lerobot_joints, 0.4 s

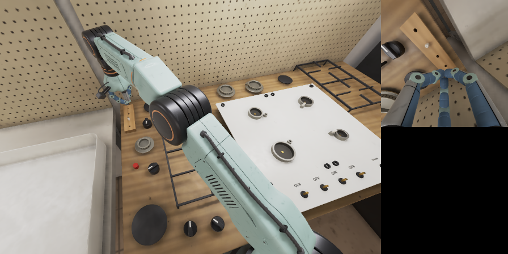R joints -27 50 30 -6 84 4, 615 308 890, 9 5 -99, 91 39 10, 2, tips 0 -8 146, 7 3 146, -10 5 146. Torso joints 109. Base. Head -17 53. Camera 65 188 1349, 58 -18 -79, -30 -96 0
{"j1.pos": -27.4, "j2.pos": 49.6, "j3.pos": 29.7, "j4.pos": -5.7, "j5.pos": 83.7, "j6.pos": 3.7, "grip.pos": 1, "thumb_x.pos": 0.0, "thumb_y.pos": -7.8, "thumb_z.pos": 145.5, "index_x.pos": 7.0, "index_y.pos": 3.4, "index_z.pos": 145.8, "middle_x.pos": -10.1, "middle_y.pos": 5.2, "middle_z.pos": 145.6, "t1.pos": 109.0, "forward.pos": 0.0, "left.pos": 0.0, "turn_left.pos": 0.0, "pan.pos": -17.2, "tilt.pos": 52.6}

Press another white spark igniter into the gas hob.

{"j1.pos": -27.0, "j2.pos": 42.9, "j3.pos": 28.0, "j4.pos": -6.4, "j5.pos": 93.0, "j6.pos": 13.6, "grip.pos": 0, "thumb_x.pos": 0.0, "thumb_y.pos": 2.5, "thumb_z.pos": 139.7, "index_x.pos": -7.9, "index_y.pos": -3.7, "index_z.pos": 135.9, "middle_x.pos": 4.7, "middle_y.pos": -2.2, "middle_z.pos": 136.6, "t1.pos": 109.1, "forward.pos": 0.0, "left.pos": 0.0, "turn_left.pos": 0.0, "pan.pos": -17.2, "tilt.pos": 52.6}
